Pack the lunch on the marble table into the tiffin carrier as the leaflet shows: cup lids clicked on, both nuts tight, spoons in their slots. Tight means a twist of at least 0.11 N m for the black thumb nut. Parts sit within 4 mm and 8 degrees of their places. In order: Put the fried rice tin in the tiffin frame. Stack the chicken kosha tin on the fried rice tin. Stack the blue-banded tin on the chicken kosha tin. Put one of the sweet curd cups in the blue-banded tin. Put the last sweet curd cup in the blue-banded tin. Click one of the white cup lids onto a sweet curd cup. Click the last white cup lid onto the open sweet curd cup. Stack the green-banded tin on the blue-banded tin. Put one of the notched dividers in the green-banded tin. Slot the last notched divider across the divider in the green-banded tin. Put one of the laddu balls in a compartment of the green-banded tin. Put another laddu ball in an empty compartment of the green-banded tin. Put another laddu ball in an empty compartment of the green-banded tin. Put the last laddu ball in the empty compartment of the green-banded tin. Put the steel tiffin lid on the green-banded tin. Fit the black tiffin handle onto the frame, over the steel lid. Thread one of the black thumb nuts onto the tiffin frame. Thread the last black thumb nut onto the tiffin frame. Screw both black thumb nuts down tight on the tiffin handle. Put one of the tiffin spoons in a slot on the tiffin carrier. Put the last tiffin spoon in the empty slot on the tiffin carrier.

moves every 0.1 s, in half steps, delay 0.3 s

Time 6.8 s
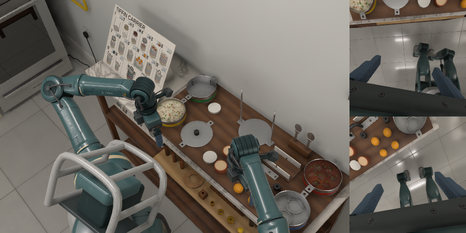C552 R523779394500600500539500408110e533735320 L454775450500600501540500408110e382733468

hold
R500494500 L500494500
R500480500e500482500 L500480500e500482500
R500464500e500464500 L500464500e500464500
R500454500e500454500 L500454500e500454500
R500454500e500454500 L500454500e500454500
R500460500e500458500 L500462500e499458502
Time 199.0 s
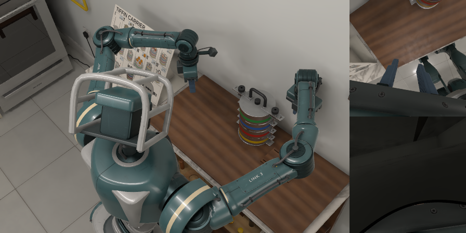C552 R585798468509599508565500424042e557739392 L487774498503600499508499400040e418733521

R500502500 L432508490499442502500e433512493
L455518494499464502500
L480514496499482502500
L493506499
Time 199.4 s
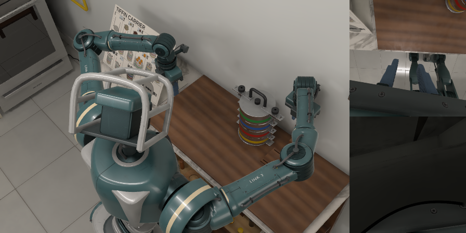C552 R585804468509599508565500424042e558743392 L469775495503600500557498418040e400734521

hold
hold
R499516502
R497532503498500499500
R499540502e498512509
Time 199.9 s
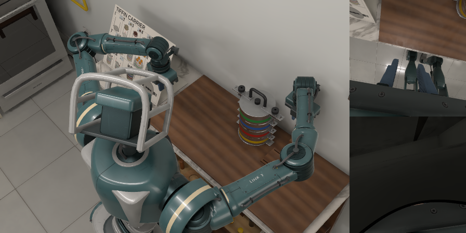C552 R585804468509599508565500424042e558743392 L465777495502600500566498425040e395736520

R499536502
R500532500
R500528500500500500460
R502516501500500500460
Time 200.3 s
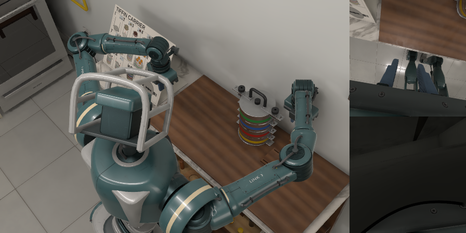C552 R584809469510599507565499424042e558745393 L465777495502600499566498425040e395736520

R500506500499500502463
hold
R500502500500500500500
hold
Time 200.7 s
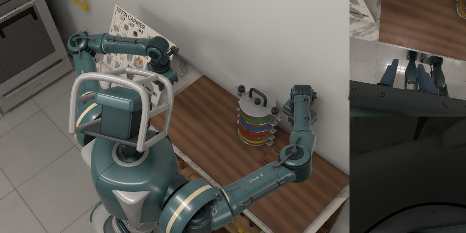C552 R584814469510599507565499424030e558747394 L465777495502600499566498425040e395736520

hold
R500478500
R498452499
R498416499
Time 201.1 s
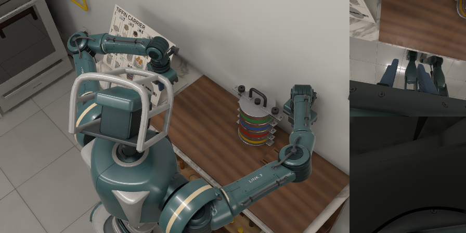C552 R584814469510599507565499424028e558748394 L465777495502600500566498425040e395736520

R492398494500504500500e498444490
R467404477502524501500
R438424456504546501500
R418442442506560502500
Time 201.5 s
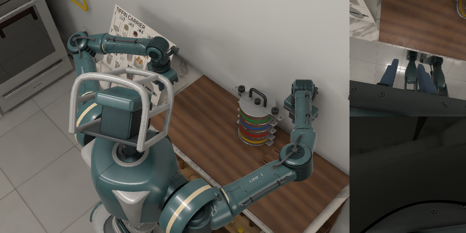C552 R584805469510599507565499424028e558743393 L465777495502600499566498425040e395736520

R411452435506566502500
R406458434505568504500e503458440
R411456438505570504500e496454452
R428450455506574502500
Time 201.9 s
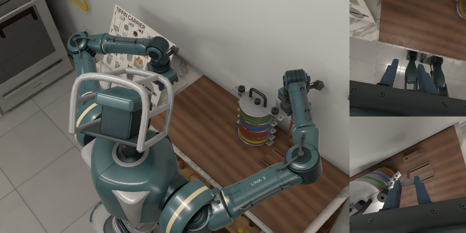C552 R573788461512599507542502409028e560732382 L465777495502600499566498425040e395736520

R453444478506576502500
R491438514507576501500
R524436543507574498500
R545436564505570497500e465468570
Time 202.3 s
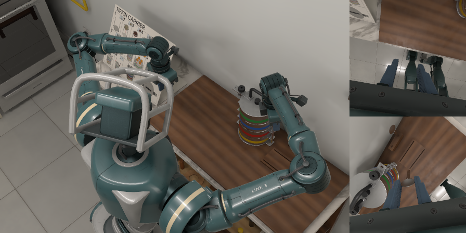C552 R556778449514599505493506400028e559723372 L465777495502600499566498425040e395736520

R554442569505564497500e460474579
R543472552503546497500
R527502530503526497500
R512512513 L501500498
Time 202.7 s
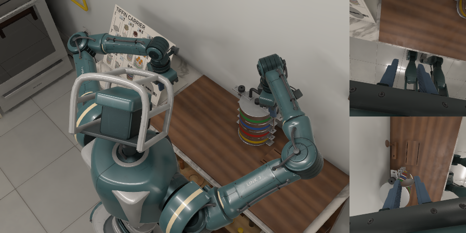C552 R558765456517599501443511419028e554716381 L465777495502600500566498425040e395736520

R506506505501502498500
hold
hold
R495504506500504500500
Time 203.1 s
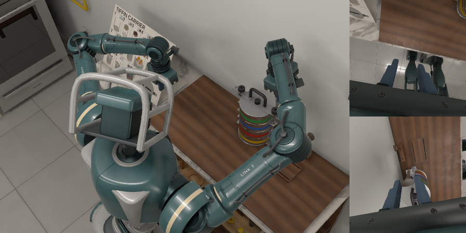C552 R565762464519598498426513434028e550716390 L465777495502600500566498425040e395736520

R494508510500508500500
R495512512
R498514506
R499510502
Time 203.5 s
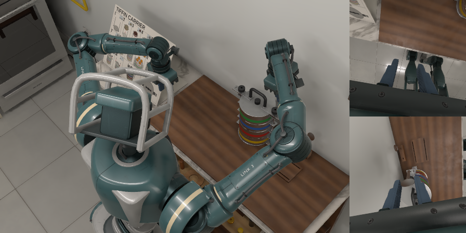C552 R565763465519598498425513435028e550716391 L465777495502600500566498425040e395736520

R500504500500502500500
hold
R499500502500500500500
hold
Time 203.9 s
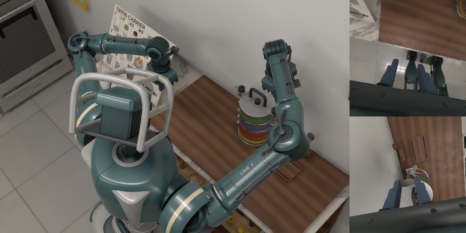C552 R564765466519598498423513437028e550717392 L465777495502600499566498425040e395736520

R500502500
R502504501
R502506501
R500504500
R497504497
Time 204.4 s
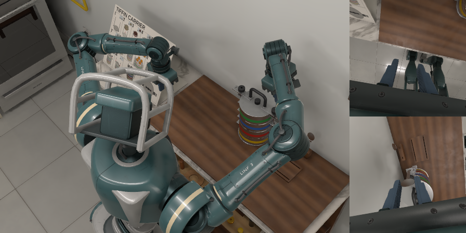C552 R564765466519598497423513437028e550717393 L465777495502600499566498425040e395736520

R497504497
R497506497
R497506497
R498508499
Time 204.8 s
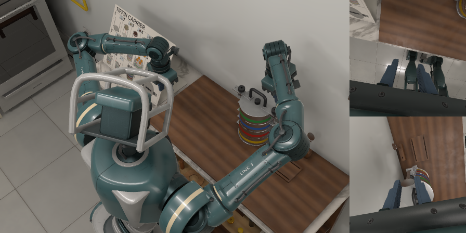C552 R564766466520598498423514438028e550717392 L465777495502600500566498425040e395736520

R502510501
R503508503
R502506501
hold
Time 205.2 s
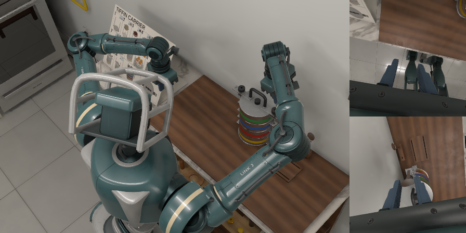C552 R563767466519598498423514437028e550718392 L465777495502600500566498425040e395736520

hold
hold
R508516506495500506500
R514532512489500509500
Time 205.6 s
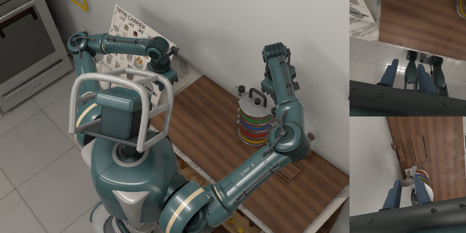C552 R564768466519598497423513437028e550718392 L465777495502600499566498425040e395736520

R517554514487500512500
R514566512490500512500
R510574506494500508500e502536520
R506570502
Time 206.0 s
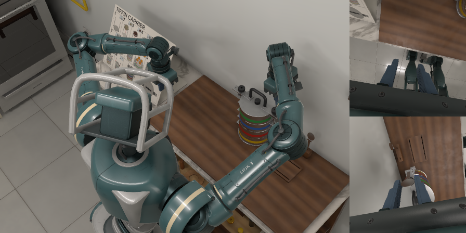C552 R566773468514599493423506437028e550721396 L465777495502600500566498425040e395736520

R502552501
R502534501
R502514501
hold
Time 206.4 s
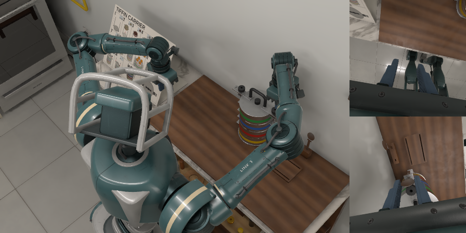C552 R567787468508599488422499437028e550729401 L465777495502600500566498425040e395736520

hold
R502502501
hold
hold
L500500500
R500500500
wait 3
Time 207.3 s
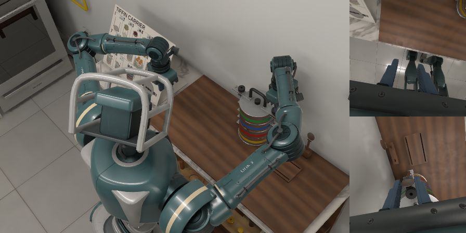C552 R567789469509599488422499437028e551731401 L465777495502600500566498425040e395736520

R502500501500500500510
hold
hold
hold
hold
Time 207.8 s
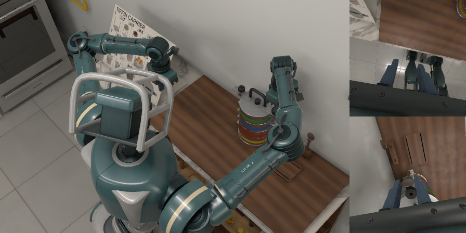C552 R567789469509599488422500437030e551731401 L465777495502600500566498425040e395736520

R500486500
R500464500
R504434498500496500500
R511408493500492500500
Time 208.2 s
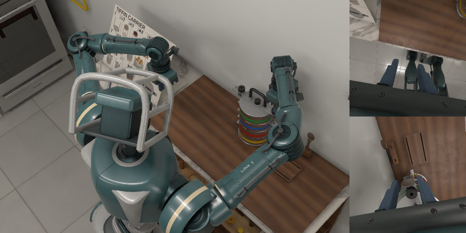C552 R567789469509599488422500437038e551731401 L465777495502600500566498425040e395736520

R521418491500472500500
R530456489500446500504e503480484
R540486487500428500500e513494475
R545498483500422500500e519500469
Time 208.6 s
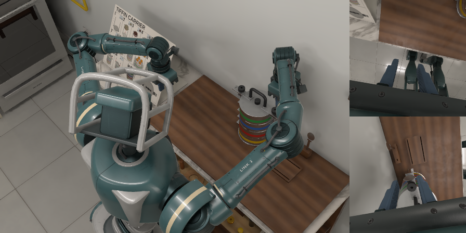C552 R568777468509599489424500435038e549726400 L465777495502600499566498425040e395736520

R545500483500420500500
R547500482500420500500
R545500483500420500500
R545500483500420500500
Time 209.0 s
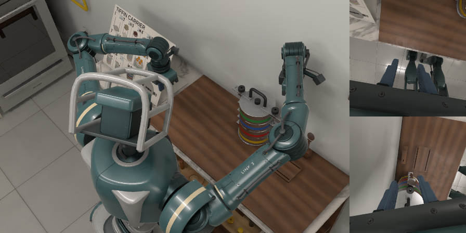C552 R576771465513599494461500408042e551724396 L465777495502600499566498425040e395736520

R544502485498420499500e512508479
R541506485497420500500e509508484
R536520486499434502500
R530540489500452500500
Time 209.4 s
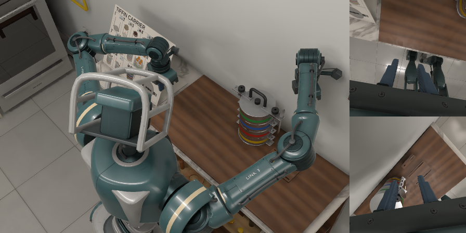C552 R585771462513599502518500402042e555726389 L465777495502600499566498425040e395736520

R521564491500472500500
R508580496
R503590500500498500500
R502592501e510538495
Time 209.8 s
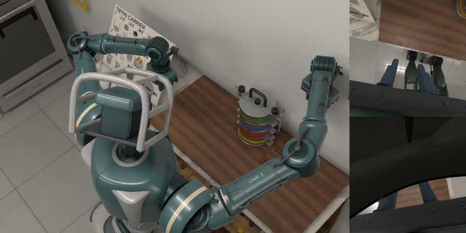C552 R593775459510599507561499421042e558730386 L465777495502600499566498425040e395736520

R500584500e507532498
R500570500e504528498
R500544500
R500518500
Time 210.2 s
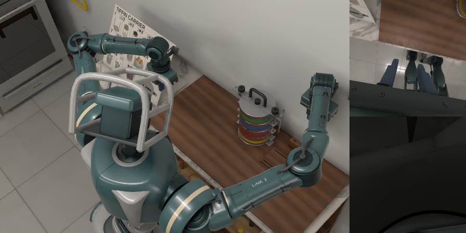C552 R594793458510599507565499424042e560738384 L465777495502600499566498425040e395736520

R500502500
hold
hold
R499510502
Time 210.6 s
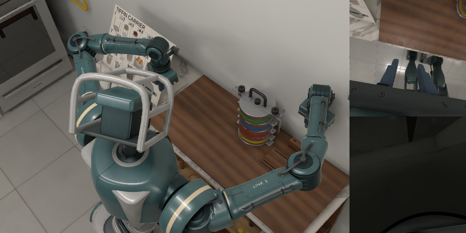C552 R594803458510599507565499424042e561742384 L465777495502600499566498425040e395736520

R496528502
R496540502
R497540500
R499534502
R499530502500500500460
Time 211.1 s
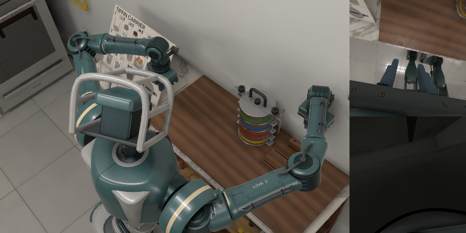C552 R594806458510599507565499424042e561743384 L465777495502600500566498425040e395736520

R500520500500500500460
R500510500500500500460
hold
hold
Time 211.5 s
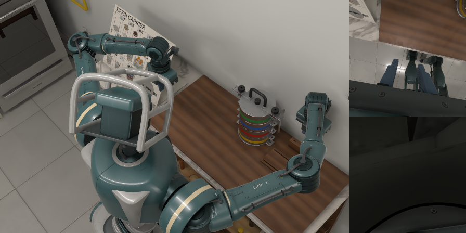C552 R593813458510599507565499424040e561747385 L465777495502600500566498425040e395736520

hold
R500478500
R500450500
R498414499e498454493
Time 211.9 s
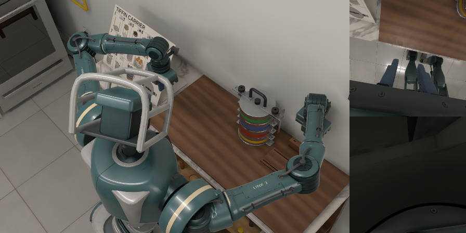C552 R593815458510599507565499424028e561748385 L465777495502600500566498425040e395736520

R491394498500504500500e495442493
R474394497500528500500
R451408496500552500500
R437418494500568500500
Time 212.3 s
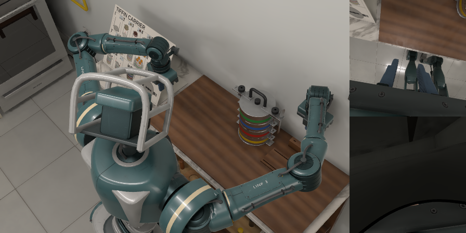C552 R593802458510599508565499424028e561743384 L465777495502600499566498425040e395736520

R427420493500576500500
R424424494499578502500e481446505
R424424494499580502500e477444509
R426426492499578502500e475448508
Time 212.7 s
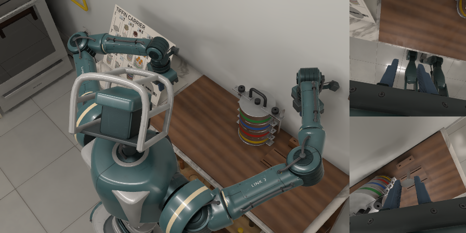C552 R583783457513599504531499405028e560732382 L465777495502600499566498425040e395736520

R428430492500574500500e475454511
R443442494500560500500e478462508
R459460496500544500500
R480480499500524500500
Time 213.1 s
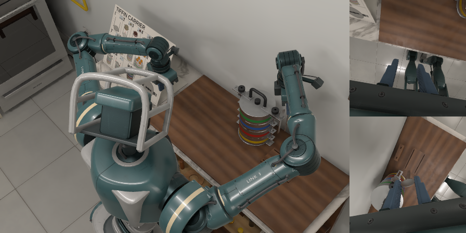C552 R567767456513599496476499403028e555721384 L465777495502600499566498425040e395736520

R494494500
hold
hold
R500500500
